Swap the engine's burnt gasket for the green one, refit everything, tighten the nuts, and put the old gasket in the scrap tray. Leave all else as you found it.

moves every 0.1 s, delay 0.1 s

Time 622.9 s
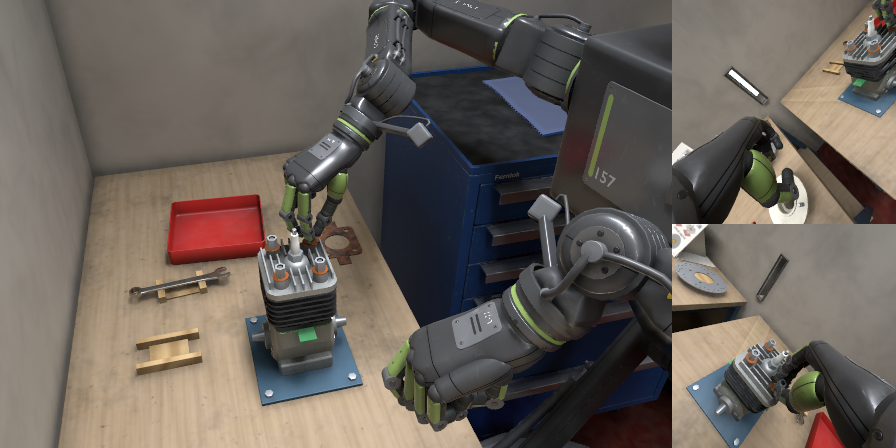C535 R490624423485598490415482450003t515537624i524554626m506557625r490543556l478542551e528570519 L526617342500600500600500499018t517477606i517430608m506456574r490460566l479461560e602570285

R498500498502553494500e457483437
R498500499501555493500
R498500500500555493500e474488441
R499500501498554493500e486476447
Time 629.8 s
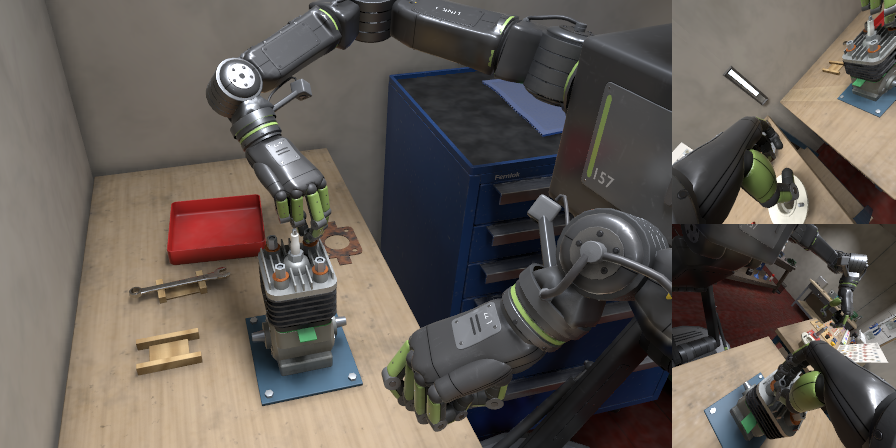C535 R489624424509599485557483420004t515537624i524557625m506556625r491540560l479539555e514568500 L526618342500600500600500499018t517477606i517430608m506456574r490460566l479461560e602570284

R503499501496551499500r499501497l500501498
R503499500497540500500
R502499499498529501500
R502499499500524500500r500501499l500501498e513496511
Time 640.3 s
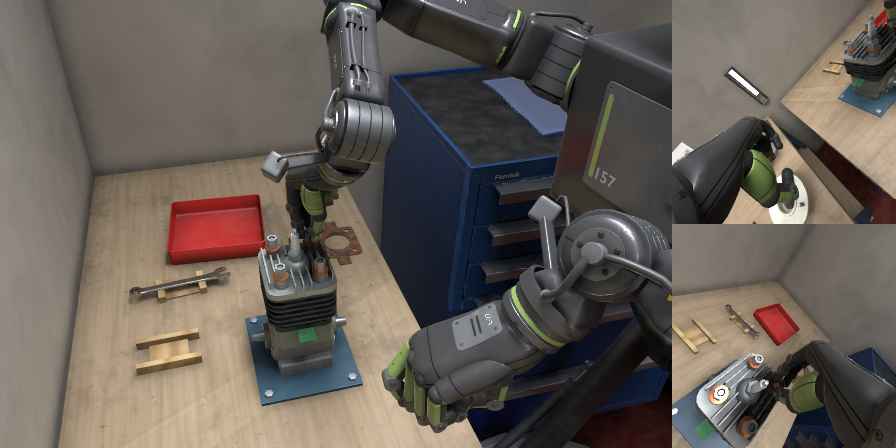C535 R490625423500600497455503589004t515536624i524555625m506555625r490543556l478542551e508553473 L526618342500600500600500499018t517477606i517430608m506456574r490460566l479461560e602570285

R501499502499510499500e501497496
hold
hold
Ri498494497
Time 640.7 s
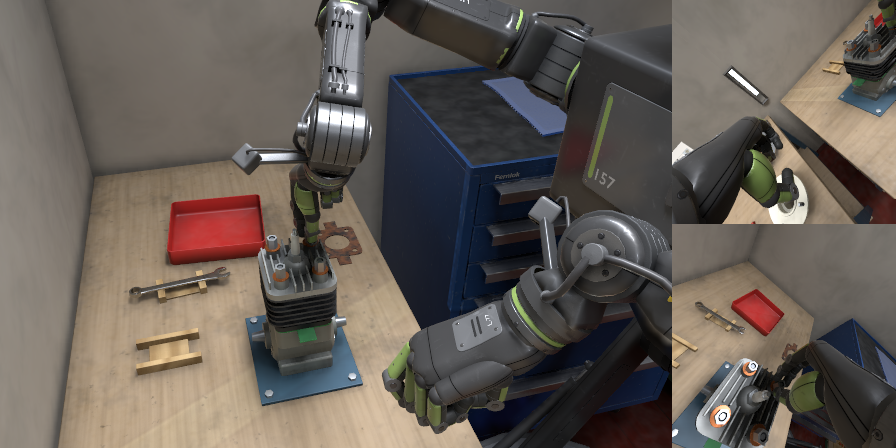C535 R490625423500600496475504597004t515536624i524555625m506555624r490543556l478542551e509551470 L526618342500600500600500499018t517477606i517430608m506456574r490460566l479461560e602570285

R500499501t501507498i499497499m500498499
R500499501499499500500t500499500i500501500m500501500
R500499501499498500500t500498500i500502500m500503500
R501499501500496499500t500496500i500504500m500505500
R501499501501488500500t500496500i500507500m500506500r500499502l500499502
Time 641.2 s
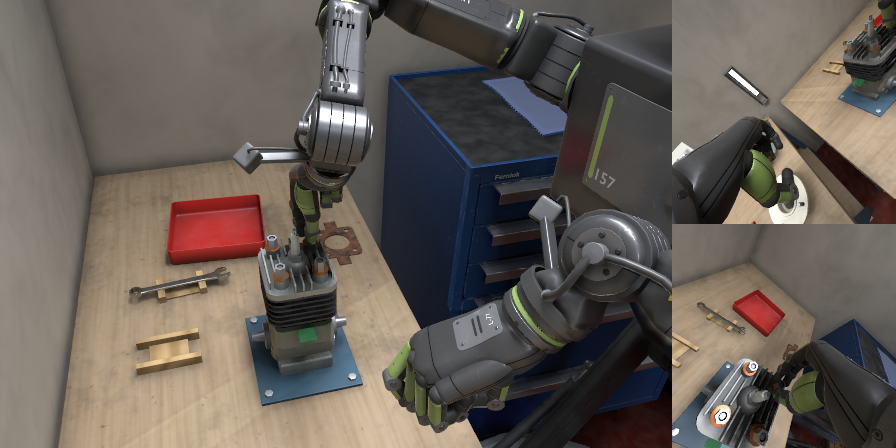C535 R490625423500600495473505596007t514534625i524556625m506557625r490543556l478542551e509551471 L526618342500600500600500499018t517477606i517430608m506456574r490460566l479461560e602570285

R501499500502477501500i500507500r500499504l501498503
R502499500503463501500t501499500i500504501m500503501r500497505l501498506
R502499500504452503500r500499506l500499503e507492520
R502499501504448505500i499499500
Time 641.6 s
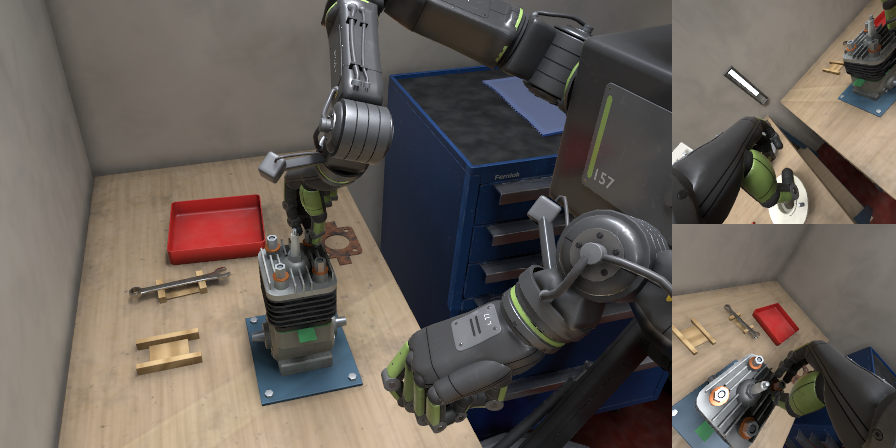C535 R490625423500600498442501581017t514530625i524563625m506562625r490541560l479540554e510550474 L526618342500600500600500499018t517477606i517430608m506456574r490460566l479461560e602570285

R502499501504447506500r500500504l500500502
R502499501502447507500r500500502e513515552
R502500501500447507500r500500502e518534565
R502500502499447507500l501500502e528546571
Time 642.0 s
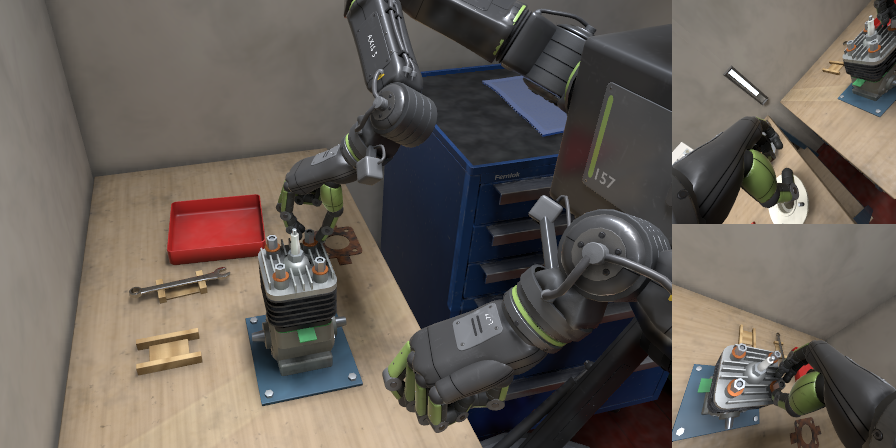C535 R490625423490600500401490514017t515530625i523562625m506563625r490540565l478540557e514550491 L526618342500600500600500499018t517477606i517430608m506456574r490460566l479461560e602570285

R501499504498449506500r500500501
R500499504498457505500
R500499502498465503500
R499499501498469501500
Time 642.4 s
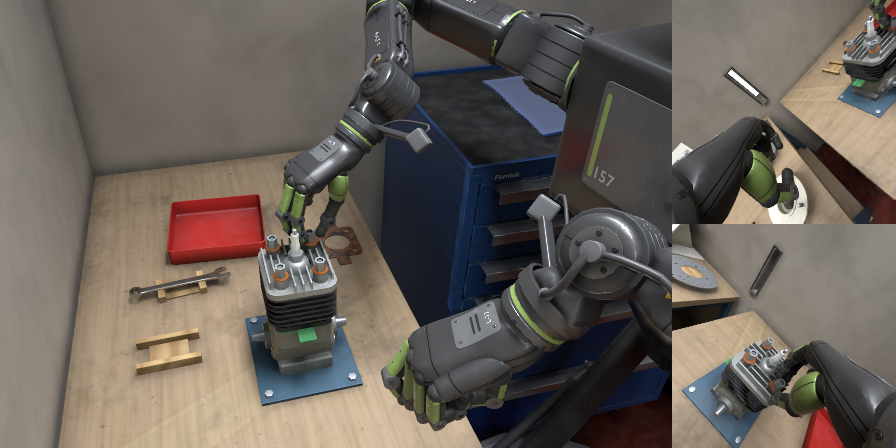C535 R490624424485598489420481444017t515530625i523562625m506563625r490540566l479540559e528566518 L526617343500600500600500499018t517477606i517430608m506456574r490460566l479461560e602570284

R499499501498472501500
R499499501498475501500
R499499501499477501500
R499498501499478501500
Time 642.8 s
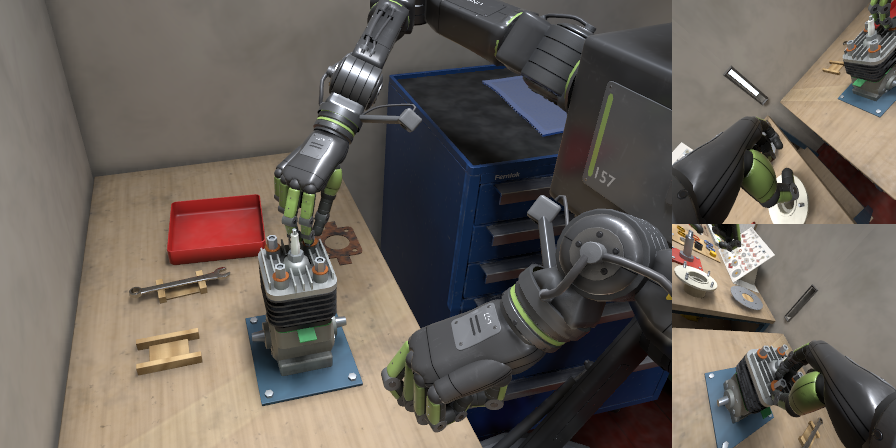C535 R490624424489598481451478416017t515530625i523562625m506563625r490540566l479540559e534569523 L526618342500600500600500499018t517477606i517430608m506456574r490460566l479461560e602570285

R500499501500478500500e494508496
R500499500500474500500
R500499500500469500500e484514488
R500498498501467500500m500501500
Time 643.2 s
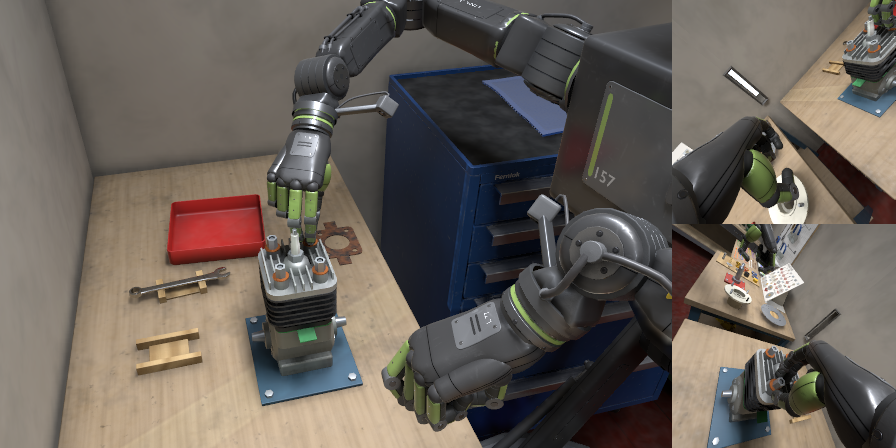C535 R488624424495597478482478404016t515530625i523562625m506562625r490540566l479540559e532571522 L526618342500600500600500499018t517477606i517430608m506456574r490460566l479461560e602570285

R501499498502462500500
R501498497503453501500
R501498497503448502500
R501499497504447504500e465497445
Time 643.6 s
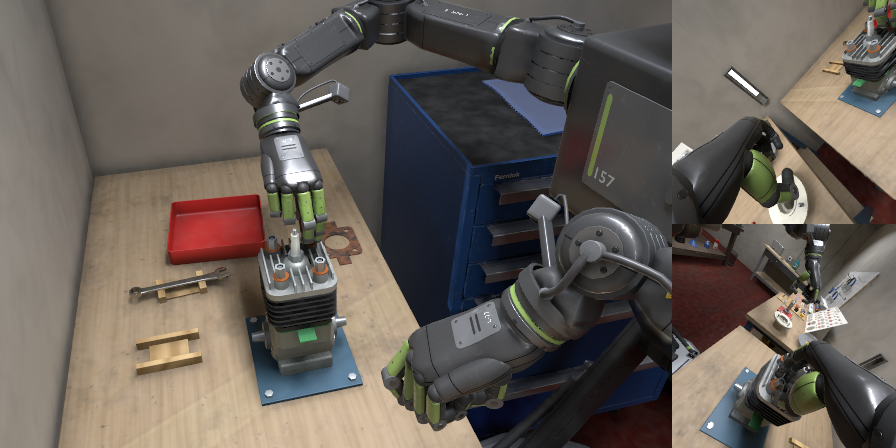C535 R488624424507598482539480410017t515530625i523562625m506563625r490540566l479540559e520574510 L526618342500600500600500499018t517477606i517430608m506456574r490460566l479461560e602570285

R502499498505446505500
R502498498505446507500e477493445
R503499499504447508500e484488451
R503499500502446508500
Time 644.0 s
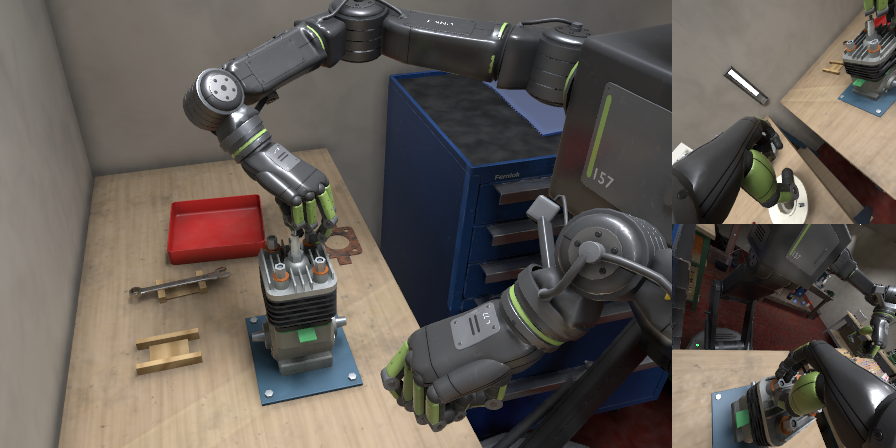C535 R489624423509599494594489466017t515530625i523562625m506563625r490540566l479540559e508573487 L525618342500600500600500499018t517477606i517430608m506456574r490460566l479461560e602570285

R502499501501452507500e494489468
R501499501500464505500e498486479
R501499501500477503500e499487485
R501499501
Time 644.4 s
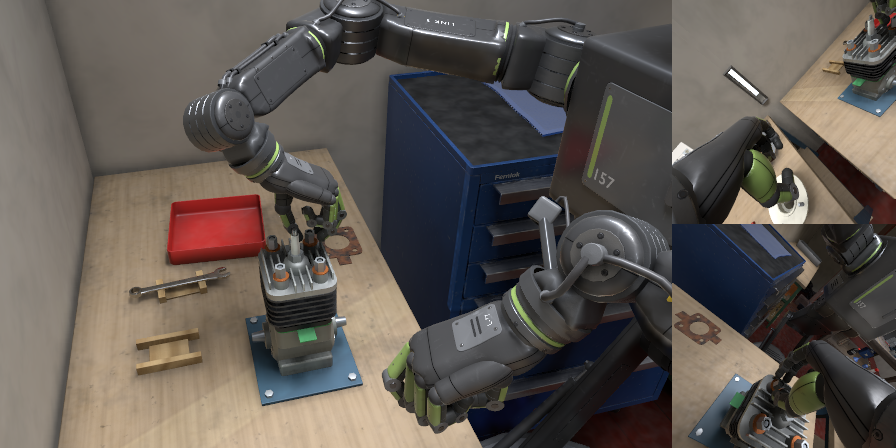C535 R490625422501600498594500534017t515530625i523562625m506563625r490540566l479540559e505567474 L526618342500600500600500499018t517477606i517430608m506456574r490460566l479461560e602570284

R500499501500498501500
hold
R501499501
Rt500506500i500495500m500495500
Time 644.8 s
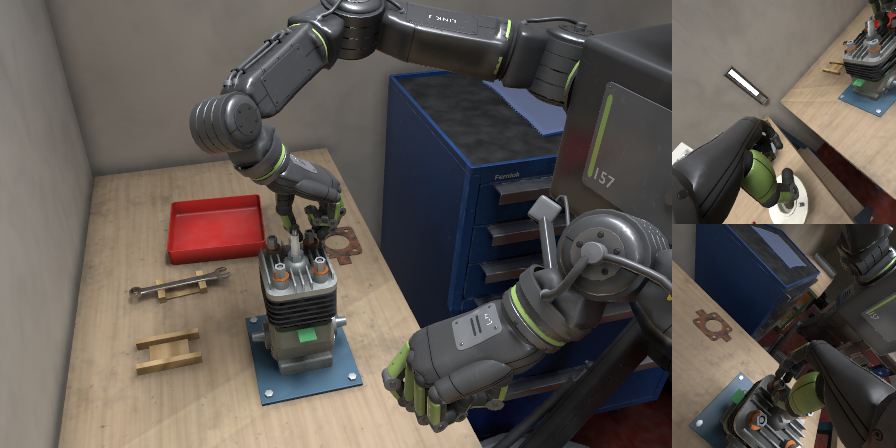C535 R489625423499600499590501543017t515530625i523562625m506563625r490540566l479540559e505565472 L526618342500600500600500499018t517477606i517430608m506456574r490460566l479461560e602570284

R502499501500501500500
R501499501500502500500i500495500m500495500
R501499500500502500500t500500499i500495500m500495500
R501500500500508499500i500495500m500495500
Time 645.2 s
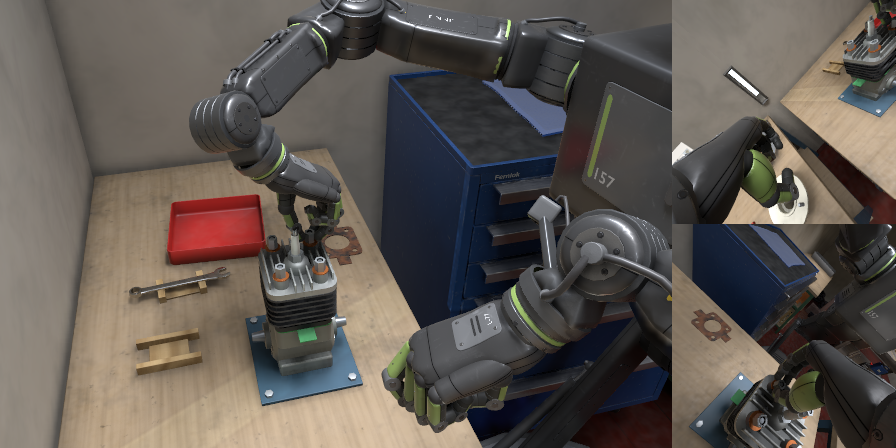C535 R489624423499600499591501541009t515534625i524558626m506558625r490540566l479540559e505565473 L526618342500600500600500499018t517477606i517430608m506456574r490460566l479461560e602570284

R501500501501518498500t500507498i500498499m500498499
R500499501501532496500t501514497i499497498m500497498r500500498l500500498
R499500501500545494500t502521494i498495497m499494496r500500497e504506523
R500500502499553493500m499493496l501500497
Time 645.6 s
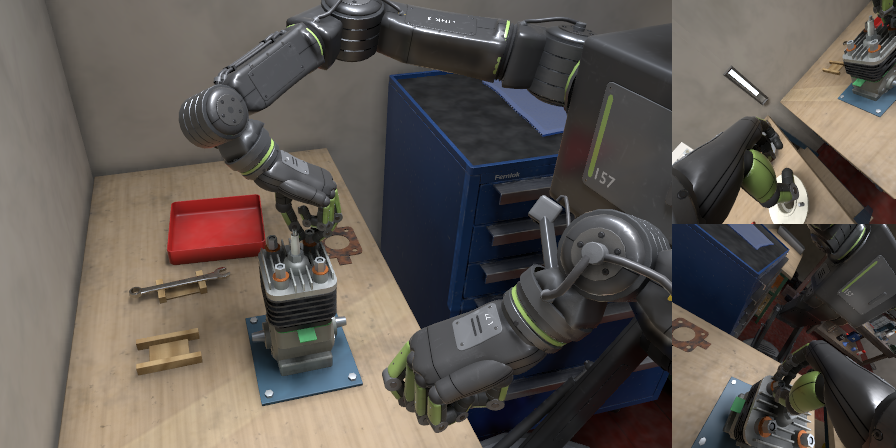C535 R489625423504600499600496505006t515535624i524556625m506557626r490540565l479540558e505567476 L526618342500600500600500499018t517477606i517430608m506456574r490460566l479461560e602570284

R501499502497556493500i498492497m499492496r500500497e514507547
R502499502496556494500r500500497l501500498
R503499502495555495500i498491497l500500498e529503557
R503499501495555497500t504514495r500500497l500500498
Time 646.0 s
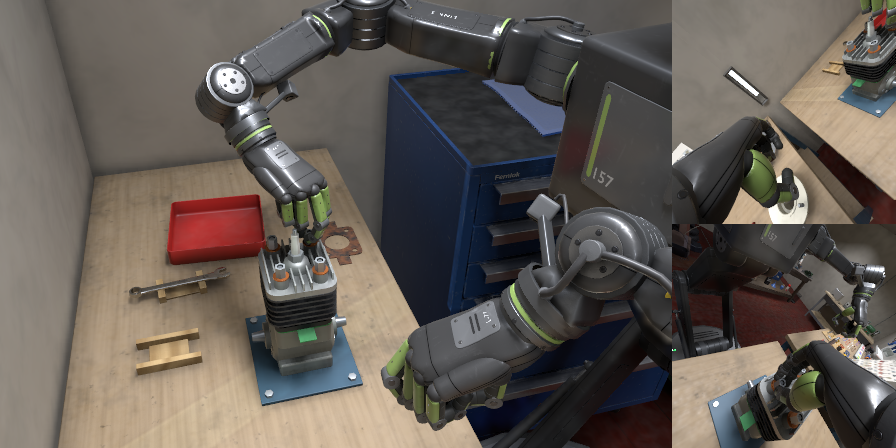C535 R489624423510599488569485430003t514538624i524557625m505556625r490540561l479540556e511570496 L526617342500600500600500499018t517477606i517430608m506456574r490460566l479461560e602570285

R503499501495554498500t504515495l500500498
R503499500496548499500i498490496r500501497l500501498
R503499499498536500500t504515495l500501498e524498523
R502499498499527500500r500501498l500501498
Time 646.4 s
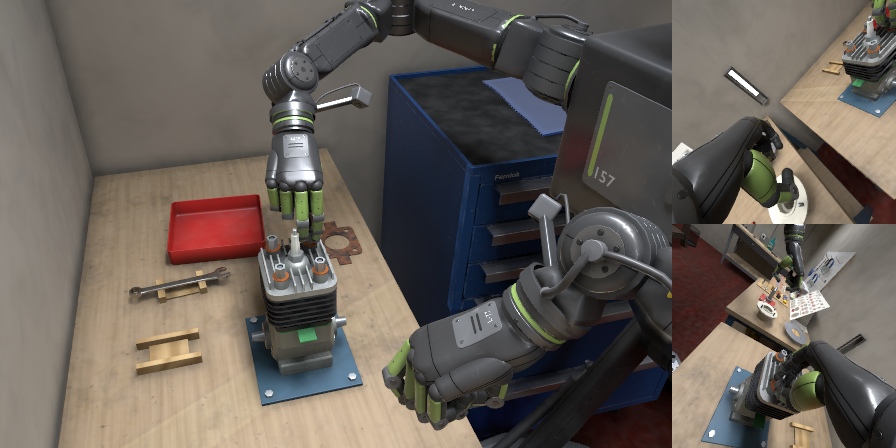C535 R489624424500598478502478402003t514538624i524557625m505556625r490540558l479540553e527572518 L526617342500600500600500499018t517477606i517430608m506456574r490460566l479461560e602570284

R501499498499525500500
R501499499499524501500
R502499499500523501500t505515494r499501499l500501499
R501499498501523500500e502501502
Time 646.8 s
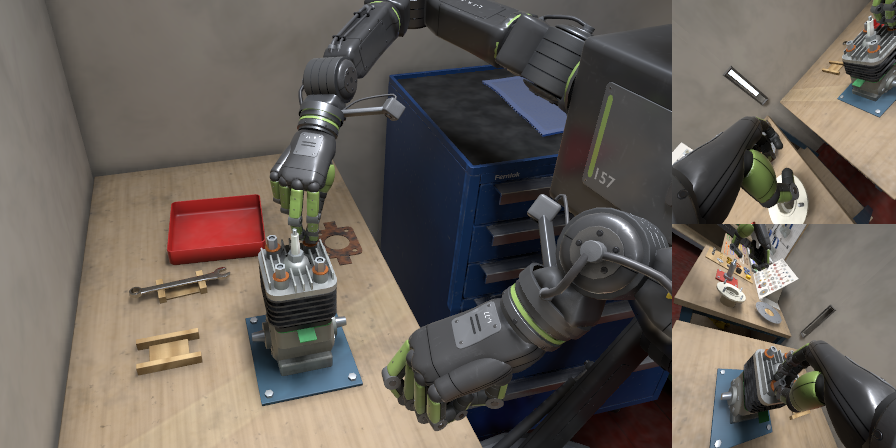C535 R489624424492597478467477409003t514538624i524556625m505556625r490541557l479541552e533570523 L526617342500600500600500499018t517477606i517430608m506456574r490460566l479461560e602570285

R501499498501523499500
R501499499501523499500t505515495r500502499e496507498
R500499499501523500500
R500499499501529499500
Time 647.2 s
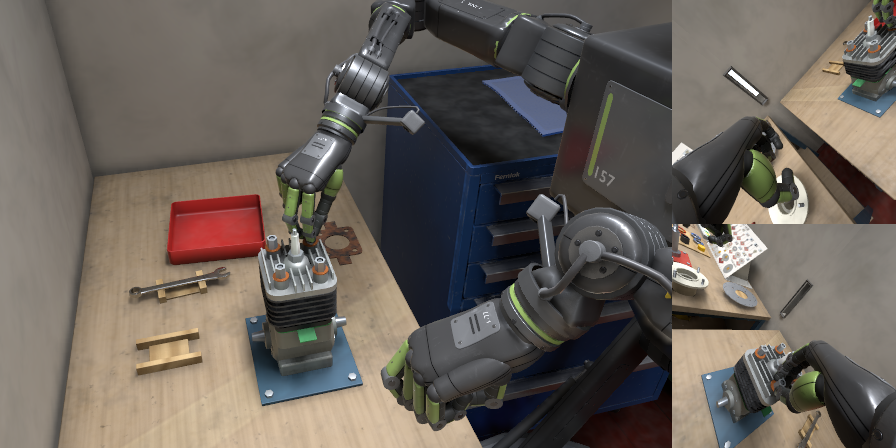C535 R490624424488598483442479422003t514538624i524556625m505556625r490542556l478542551e533571524 L525618342500600500600500499018t517477606i517430608m506456574r490460566l479461560e602570285

R500499498502536498500
R499499498502541497500e466485464
R498499498502548495500
R498498498502554494500
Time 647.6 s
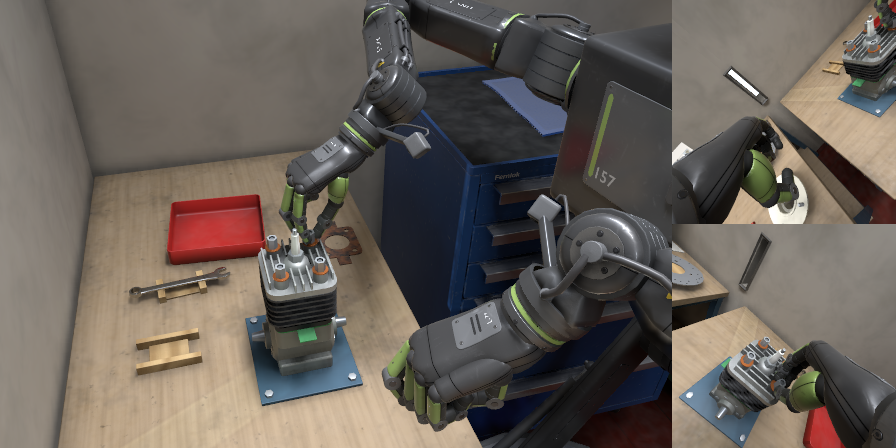C535 R490625423486599493407484468003t515538624i524556625m505555624r490543556l478542551e524569514 L526618342500600500600500499018t517477606i517430608m506456574r490460566l479461560e602570285

R497499499501557493500e464488434
R497499500499557493500e475488440
R499499501498557493500t503518494i499494498e486477446
R500499502497555494500e495468453
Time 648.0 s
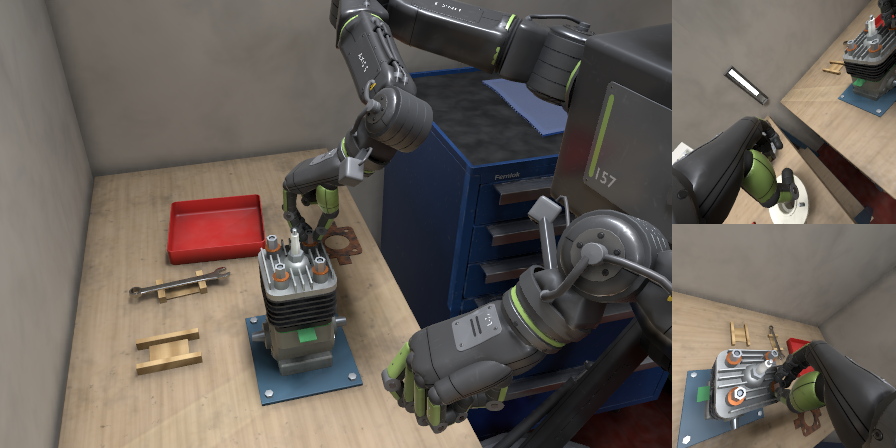C535 R490625422496600500413496548003t512537624i523554624m505555624r490543556l478542551e509563488 L526618342500600500600500499018t517477606i517430608m506456574r490460566l479461560e602570285

R500499503498545496500t507517494e499476467
R501499503498533497500m500491496e501484479
R501498503499518498500t511516494
hold
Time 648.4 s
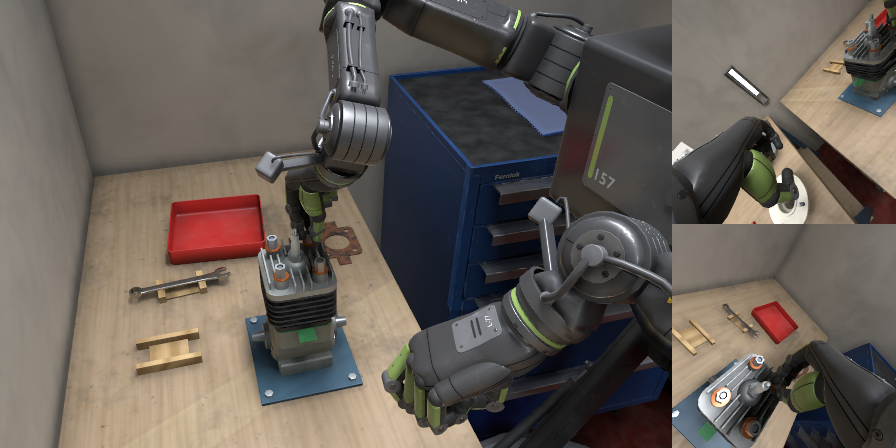C535 R490625422500600496455503589002t508538623i524552624m505557625r490543556l478542551e509552474 L526618342500600500600500499018t517477606i517430608m506456574r490460566l479461560e602570284

hold
R502499502t513517494m500490495
R502499502500501500500t510513496i499497499m500493497
Rt503504499i499499500m500497499
R502499502500502499500t500499500i500501500m500501500
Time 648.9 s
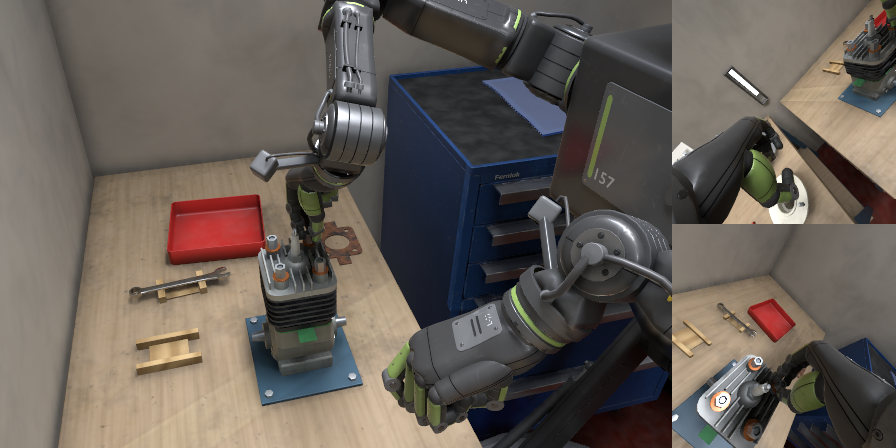C535 R490625422500600496457503590002t509538623i524553624m506557625r490543556l478542551e509552473 L526618342500600500600500499018t517477606i517430608m506456574r490460566l479461560e602570284

R501499502500501499500t500497500i500503500m500503500
R501498501t500495500i500504499m500506500
Rt503483500i501516500m500517500r500498504l500498504
R501498500t505482500i500519500l500499503
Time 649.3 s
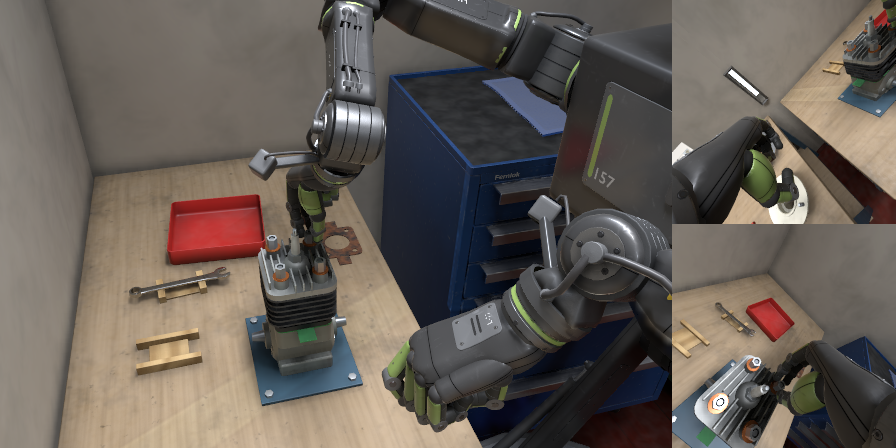C535 R490625423500600497458503591009t508534624i524556625m506560625r490543556l478542551e509552473 L526618342500600500600500499018t517477606i517430608m506456574r490460566l479461560e602570285

R501496500t505488500r500498507l501498506
R501493500i499507500r500500504l500499503
R501487501500499500500t502500500r500500502l500500503
R501482501i499500501r500500502l500500502e505488501
